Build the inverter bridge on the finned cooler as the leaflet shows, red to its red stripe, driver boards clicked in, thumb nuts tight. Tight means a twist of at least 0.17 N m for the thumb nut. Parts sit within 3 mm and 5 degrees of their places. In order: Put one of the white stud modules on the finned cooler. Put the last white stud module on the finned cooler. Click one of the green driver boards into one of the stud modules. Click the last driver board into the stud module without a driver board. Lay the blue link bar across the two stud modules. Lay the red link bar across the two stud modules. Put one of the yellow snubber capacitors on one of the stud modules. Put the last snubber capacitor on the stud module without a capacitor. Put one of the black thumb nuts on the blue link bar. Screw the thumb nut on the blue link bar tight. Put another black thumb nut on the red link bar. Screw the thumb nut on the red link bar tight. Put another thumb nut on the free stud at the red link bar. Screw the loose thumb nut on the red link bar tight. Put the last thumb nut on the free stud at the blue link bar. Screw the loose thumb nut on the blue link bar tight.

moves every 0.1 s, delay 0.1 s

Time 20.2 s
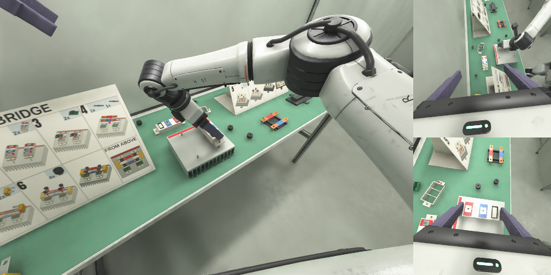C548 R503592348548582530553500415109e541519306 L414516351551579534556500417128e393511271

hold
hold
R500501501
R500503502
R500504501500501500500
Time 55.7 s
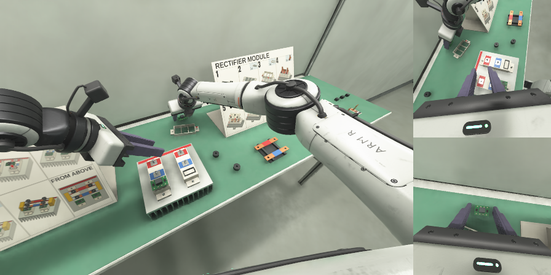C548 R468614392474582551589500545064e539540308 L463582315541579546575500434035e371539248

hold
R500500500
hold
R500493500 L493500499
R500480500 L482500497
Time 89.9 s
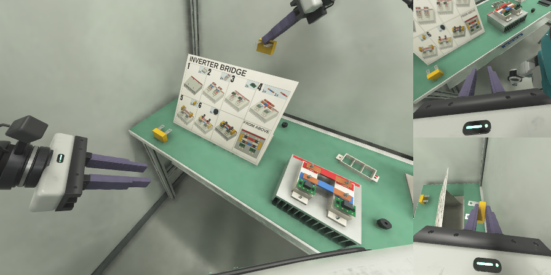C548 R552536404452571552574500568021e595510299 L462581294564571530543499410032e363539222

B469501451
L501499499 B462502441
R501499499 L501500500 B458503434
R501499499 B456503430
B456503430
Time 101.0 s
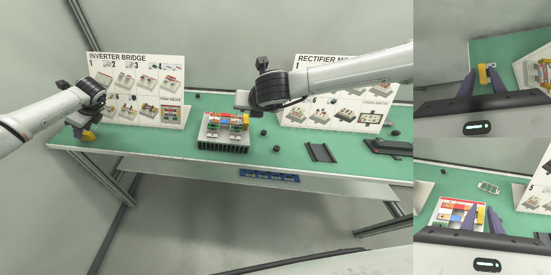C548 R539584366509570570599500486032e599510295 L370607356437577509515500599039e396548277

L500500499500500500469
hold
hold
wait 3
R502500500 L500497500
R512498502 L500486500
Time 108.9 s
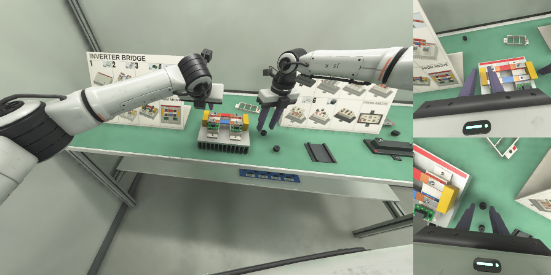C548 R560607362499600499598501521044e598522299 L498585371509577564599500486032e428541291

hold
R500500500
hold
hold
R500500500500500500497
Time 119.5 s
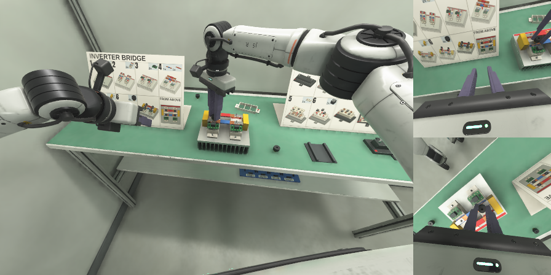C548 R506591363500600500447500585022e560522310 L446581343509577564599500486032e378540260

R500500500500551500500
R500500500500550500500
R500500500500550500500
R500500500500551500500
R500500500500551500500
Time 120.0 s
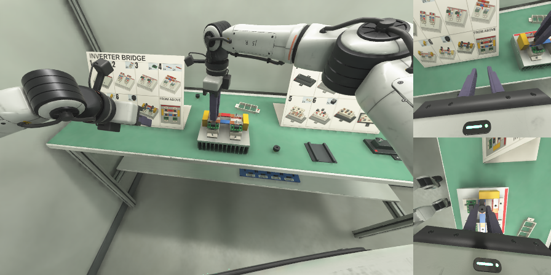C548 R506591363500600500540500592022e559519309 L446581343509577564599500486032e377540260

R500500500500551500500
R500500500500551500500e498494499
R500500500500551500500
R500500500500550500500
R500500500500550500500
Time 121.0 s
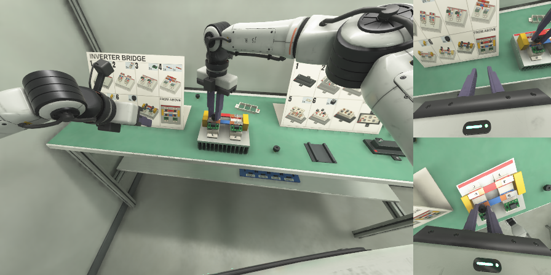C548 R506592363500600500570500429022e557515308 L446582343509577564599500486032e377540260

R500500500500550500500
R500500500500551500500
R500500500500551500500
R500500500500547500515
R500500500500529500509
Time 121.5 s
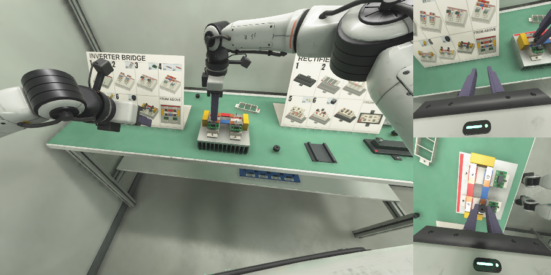C548 R506591363500600500480500402022e556512307 L446581343509577564599500486032e377540260

R500500500500510500500
hold
R500500500500496500500
R500500500500478500500
R500500500500459500500
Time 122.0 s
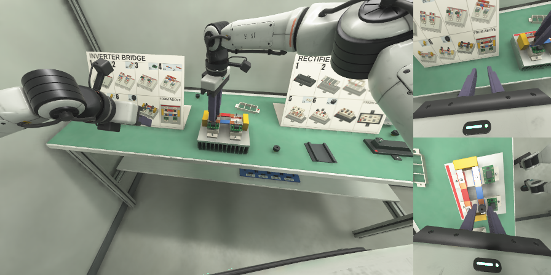C548 R506591363500600500458500409031e555511307 L446581343509577564599500486032e378540260

R500500500500451500500
R500500500500449500500
R500500500500449500500
R500500500500450500500
R500500500500450500500
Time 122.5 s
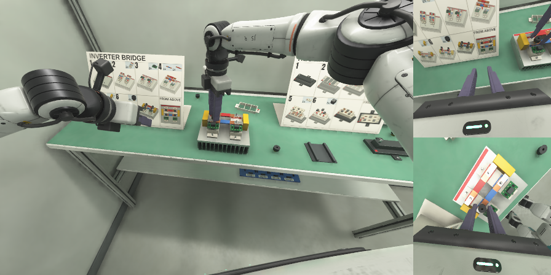C548 R506591363500600500544500410031e557514308 L446581343509577564599500486032e378540260

R501500501501449500500e502501501
R500500501500449500500
R500500500500449500500
R500500499500449500500
R500500500500450500500
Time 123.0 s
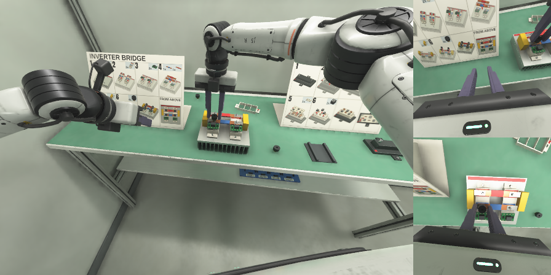C548 R506591363500600500599500486031e558517309 L446581343509577564599500486032e378540260

R499500500500450500500
R500500500500449500500
R500500500500449500500
R500500500500450500500
R500500500500450500500
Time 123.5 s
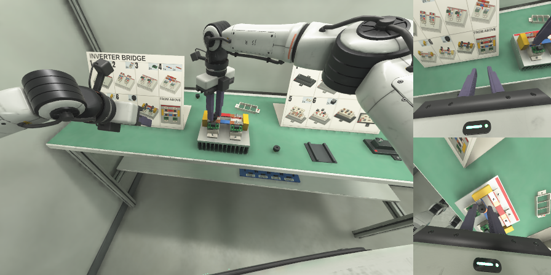C548 R506591363500600500567500574031e558519309 L446581343509577564599500486032e377540260

R500500500500449500500
R500500500500449500500e500499500
R500500500500449500500
R500500500500449500500
R501500500499450500500
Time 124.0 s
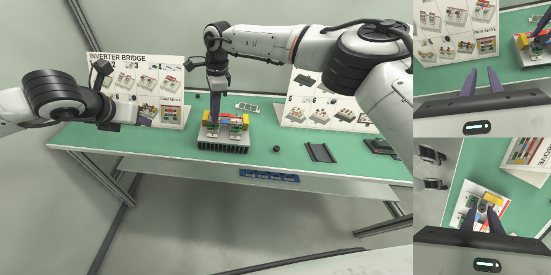C548 R506591363500600501477499597031e559520309 L446581343509577564599500486032e377540260

R500500500499450500500
R499500500500453500481
R500500500500470500500
R501500500500488500500
hold
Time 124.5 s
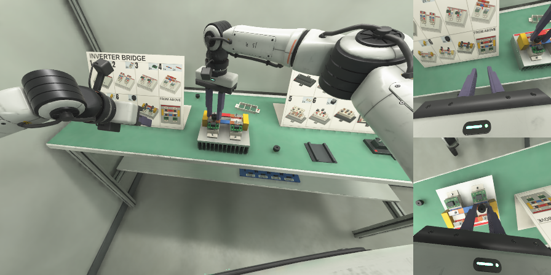C548 R506591363500600500412500548023e559522310 L446581343509577564599500486032e378540260

hold
hold
hold
R500500500500522500500
R500500500500544500500
R500500500500550500500
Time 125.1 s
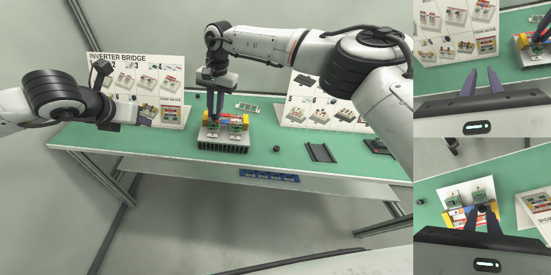C548 R506591363500600500418500557022e560522310 L446581343509577564599500486032e377540260

R500500500500551500500
R500500500500551500500
R500500500500551500500e498493499
R500500500500551500500
R500500500500551500500
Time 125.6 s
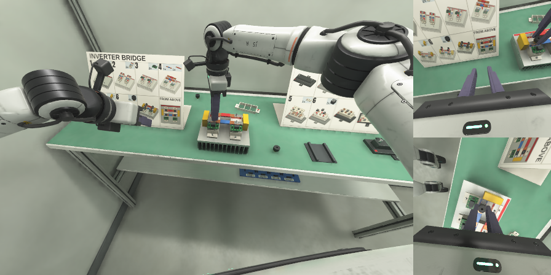C548 R506591363500600500502500600022e559520309 L446581343509577564599500486032e377540260

R500500500500551500500
R500500500500551500500
R500500500500551500500
R500500500500551500500
R500500500500551500500
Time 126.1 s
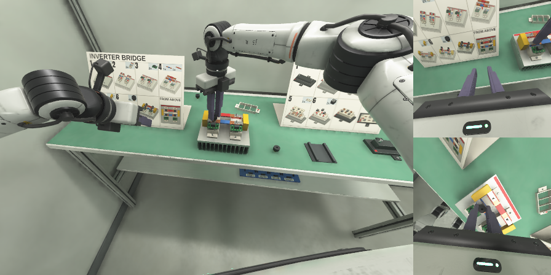C548 R506591363500600500584500554022e559518309 L446581343509577564599500486032e377540260

R500500500500551500500
R500500500500551500500
R500500500500551500500
R500500500500551500500e497493498
R500500500500551500500
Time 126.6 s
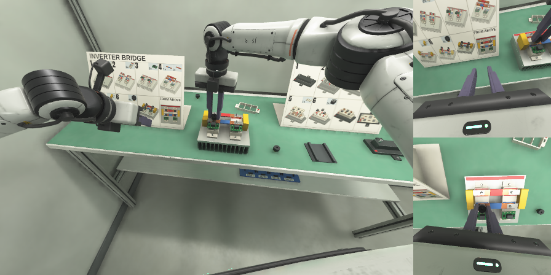C548 R506591363500600500592500461022e558516309 L446581343509577564599500486032e378540260

R500500500500551500500
R500500500500551500500
R500500500500551500500
R500500500500551500500
R500500500500551500500
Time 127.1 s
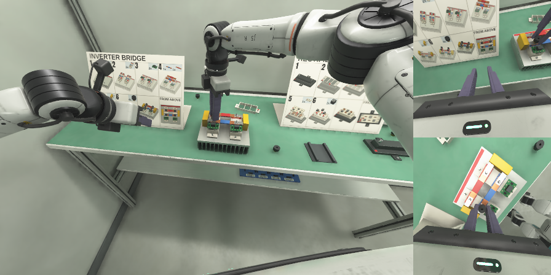C548 R506591363500600500518500402022e556513308 L446581343509577564599500486032e377540260

R500500500500547500514
R500500500500529500509
R500500500500510500500
hold
hold
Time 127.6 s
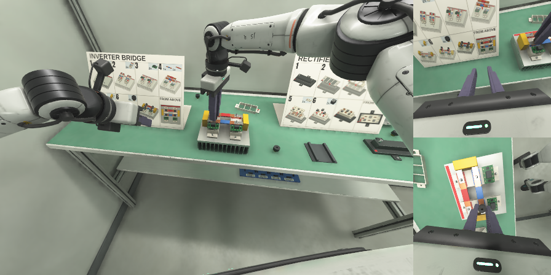C548 R506591363500600500455500411026e556512307 L446581343509577564599500486032e378540260

hold
R500500500500496500500
R500500500500478500500
R500500500500459500500
R500500500500451500500
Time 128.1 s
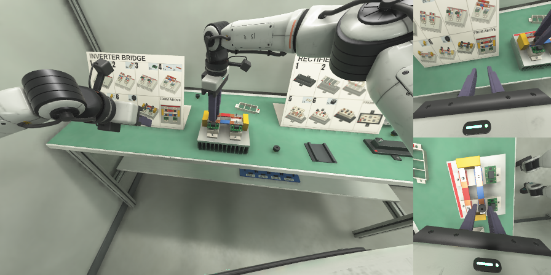C548 R506591363500600500469500405031e556512307 L446581343509577564599500486032e377540260

R500500500500450500500e501503501
R500500500500450500500
R500500500500449500500
R500500500500449500500
R501500500500449500500
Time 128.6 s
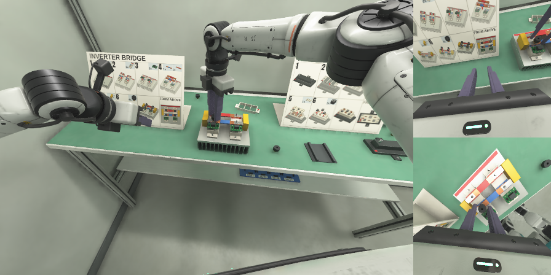C548 R506591363500600500560500420031e557515308 L446581343509577564599500486032e377540260

R500500500500449500500
R500500500500450500500
R500500500500450500500
R500500500500449501500
R500500500500449501500e502500500
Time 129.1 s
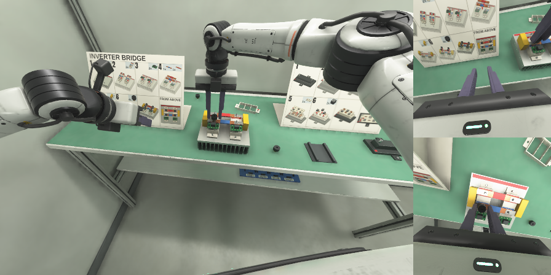C548 R506591363500600500600500504031e558517309 L446581343509577564599500486032e377540260

R500500500500450500500
R499500500500450500500
R500500500500449500500
R501500501500449500500
R500500500500450500500
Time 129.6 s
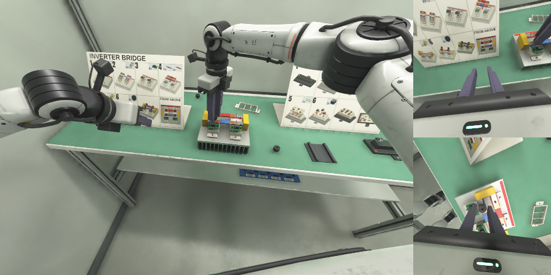C548 R506591363500600500553500585031e559519309 L446581343509577564599500486032e378540260

R500500500500450500500
R500500500500449500500
R500500500500449500500
R500501500500449500500
R500501500500450500500
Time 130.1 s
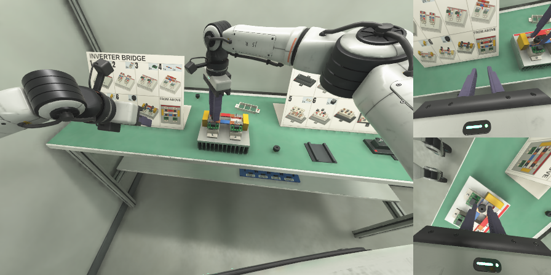C548 R506591363500600500459500591031e559521309 L446581343509577564599500486032e377540260

R500500500500453500481
R500499500500470500500
R500500500500488500500
hold
hold
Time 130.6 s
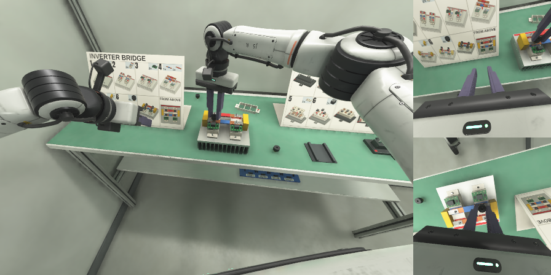C548 R506591363500600500411500547023e560522310 L446581343509577564599500486032e377540260

hold
hold
R500500500500522500500
R500500500500544500500e498493499
R500500500500550500500
R500500500500550500500
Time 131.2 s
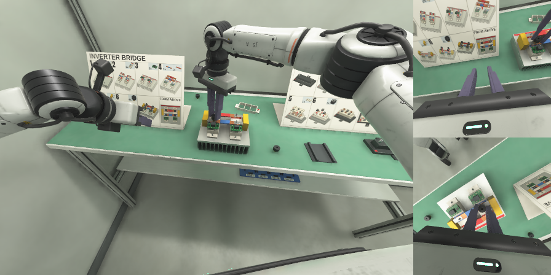C548 R506591363500600500439500579023e560521310 L446581343509577564599500486032e377540260

R500500500500551500500
R499500500500551500500
R499500500500551500500
R500500500500551500500
R500500500500551500500
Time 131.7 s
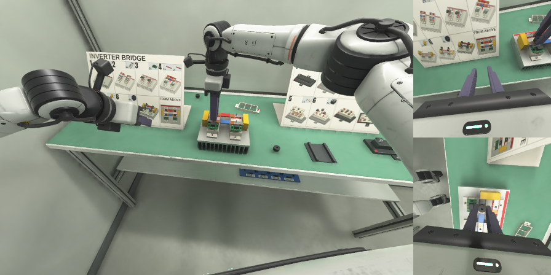C548 R506591363500600500531500595023e559519309 L446581343509577564599500486032e377540260

R500500500500551500500
R500500500500551500500
R500500500500551500500
R500500501500551500500
R500500501500551500500e498493498
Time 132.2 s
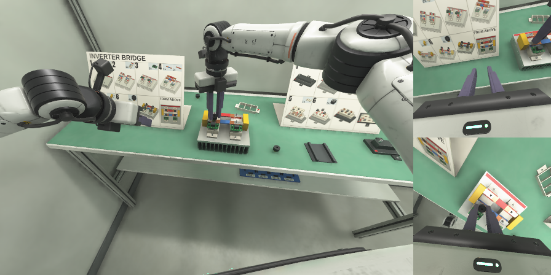C548 R506591363500600500596500527023e558518309 L446581343509577564599500486032e377540260

R500500500501551500500
R500500500501550500500
R500500500500550500500
R500500500500551500500
R501500500500551500500
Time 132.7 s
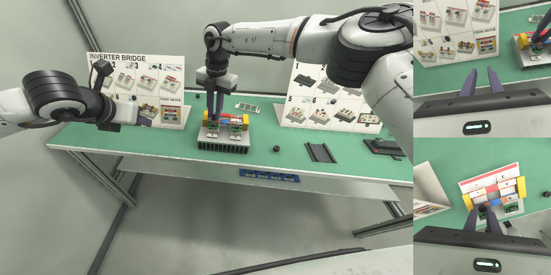C548 R506592363500600500577500436023e558515308 L446581343509577564599500486032e377540260

R501500500500551500500
R501500500500551500500
R501500500500551500500
R501500500500551500500
R500500500500547499514
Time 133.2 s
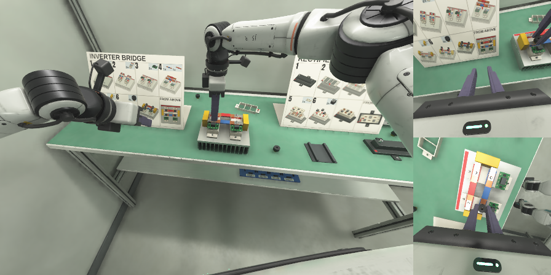C548 R506592363499600500490500401023e557513308 L446581343509577564599500486032e378540260

R500500500500529499508e494495498
R500500500500510500500
R500500500
hold
hold
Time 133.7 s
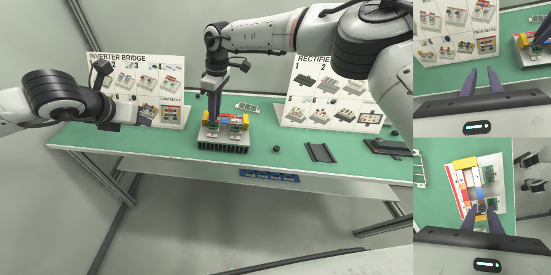C548 R506592363500600500455500411031e555511307 L446581343509577564599500486032e377540260

R500500500500496500500
R500500500500478500500
R500500500500459500500
R500500500500451500500
R500500500500450500500
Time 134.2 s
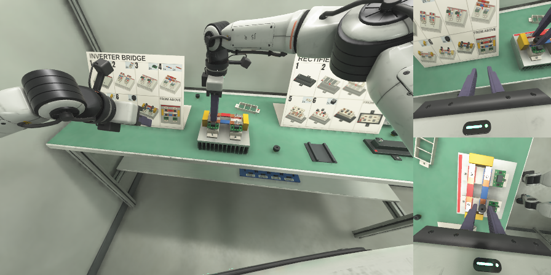C548 R506591363500600500496500400031e556512307 L446581343509577564599500486032e377540260

R500500500500449500500
R500500500500449500500
R500500500500450500500
R500500500500450500500
R500500500500449500500
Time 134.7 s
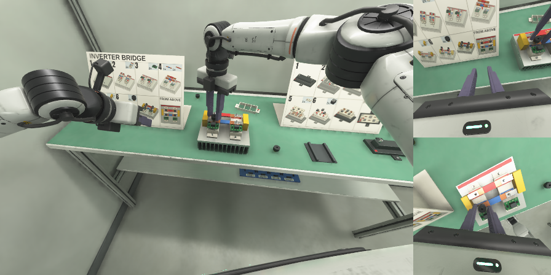C548 R506591363500600500580500440031e557516308 L446581343509577564599500486032e377540260

R500500500500449500500
R500500500501449500500
R500500500500449500500e502500499
R500500500500450500500
R500500500500450500500
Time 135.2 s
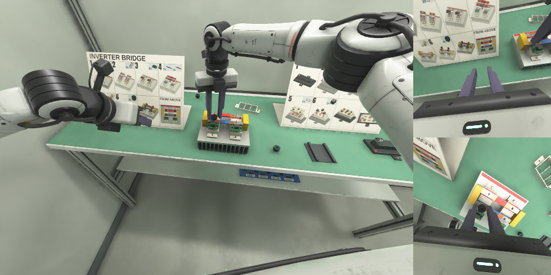C548 R506592363500600500594500533031e558518309 L446581343509577564599500486032e377540260

R500500500500449500500
R500500500500449500500
R500500500500450500500
R500500500500450500500
R500500500500449500500
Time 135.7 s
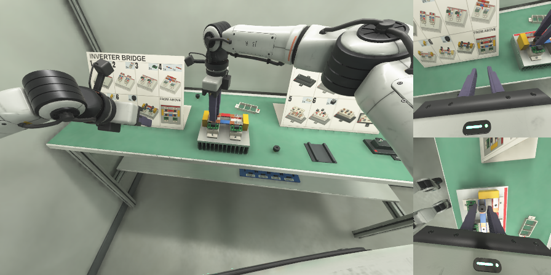C548 R506591363500600500526500597031e559520309 L446581343509577564599500486032e377540260

R500500500500449500500
R500500500499449500500
R500500500500450500500
R500500500500450500500
R500500500500453500482
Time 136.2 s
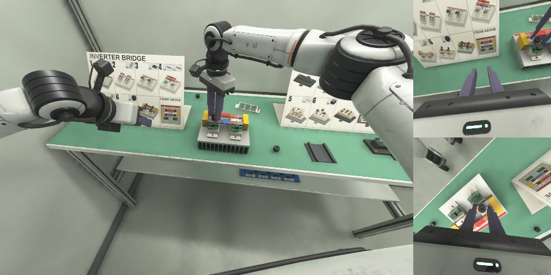C548 R506591363500600500435500576031e560522310 L446581343509577564599500486032e378540260

R499500500500470500500
R500500500500488500500
hold
hold
hold
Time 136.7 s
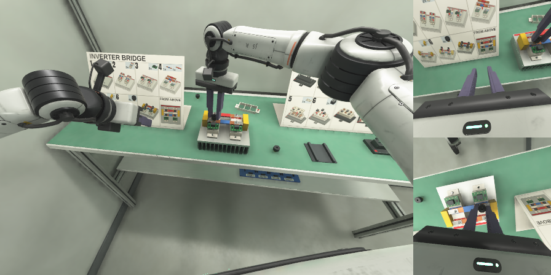C548 R506591363500600500411500546023e560523310 L446581343509577564599500486032e377540260

hold
hold
R500501500500522500500e499495499
R500501500500543500500
R500501500500550499500
R500501500500551500500
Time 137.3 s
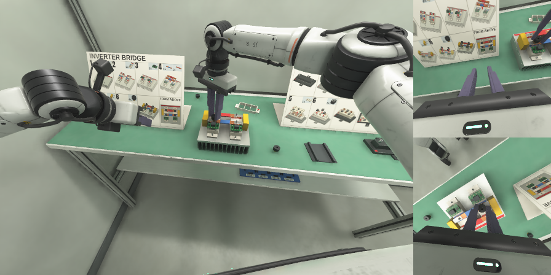C548 R506591363500600500438500578023e560521310 L446581343509577564599500486032e378540260

R500501500500551500500
R500501500499551500500
R500501500500551500500
R500500500500551500500
R500500500500551500500
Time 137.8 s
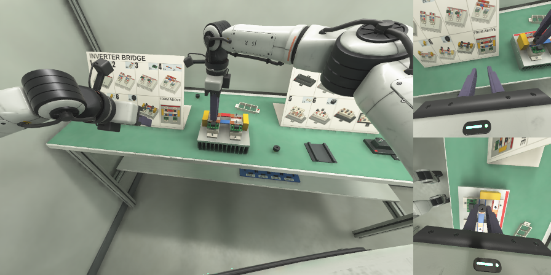C548 R506591363500600500531500595023e559520309 L446581343509577564599500486032e377540260

R500500500500550500500
R500500500500550500500e498494499
R500500500500551500500
R500500500500551500500
R500500500500551500500
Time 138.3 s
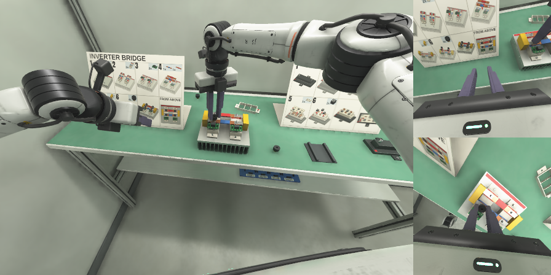C548 R506591363500600500596500528023e558518309 L446581343509577564599500486032e378540260

R500500500500551500500
R500500500500551500500
R500500500500551500500
R500500500500551500500
R500500500500551500500e497493498
